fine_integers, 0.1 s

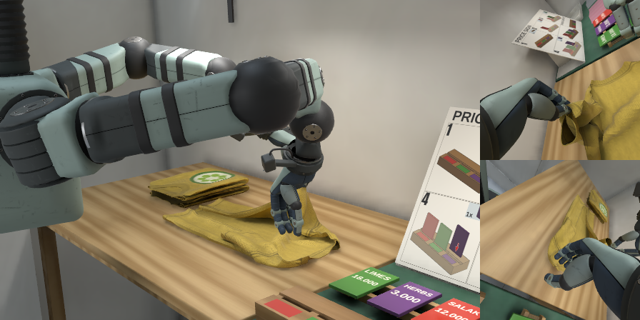R 459 -150 92, 1 -20 -98, -2 98 -20, 32, tips 13 17 104, 18 61 105, 3 62 105, -10 62 102. L 581 22 116, 10 -9 -99, -72 68 -13, 0, tips 13 -33 105, 19 -41 105, 4 -40 106, -11 -38 102. Base. Camera -22 -1080 465, 38 90 -23, 91 -40 -5
45895,-14990,9223,-292,31206,-3211,3155,1263,1738,10412,1758,6136,10532,319,6169,10494,-1039,6215,10205,58079,2203,11633,-12186,28301,-1862,0,1293,-3321,10472,1862,-4101,10519,351,-3969,10617,-1068,-3830,10192,0,0,0

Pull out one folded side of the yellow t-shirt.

45560,-14462,9359,-252,31240,-3058,3169,1271,1748,10409,1755,6143,10529,314,6186,10497,-1065,6286,10219,59039,1716,11999,-12258,28185,-2063,0,1878,-7077,8059,1393,-1733,9125,474,-2602,9821,-1068,-3823,10192,-5,-3,-6
